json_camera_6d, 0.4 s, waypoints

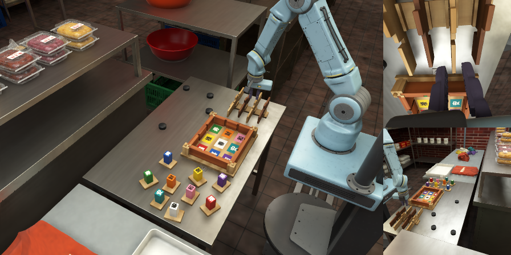R 278 -146 1414, -1 76 65, 96 20 -22, 18. Camera 938, 3 -75 -66
{"arm": {"position": [0.278, -0.146, 1.414], "rotation": [0.296, -0.621, 0.726, 0.955, 0.204, -0.215], "gripper": 0.018}}

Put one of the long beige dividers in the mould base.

{"arm": {"position": [0.291, -0.150, 1.433], "rotation": [0.442, -0.584, 0.681, 0.897, 0.303, -0.323], "gripper": 0.018}}
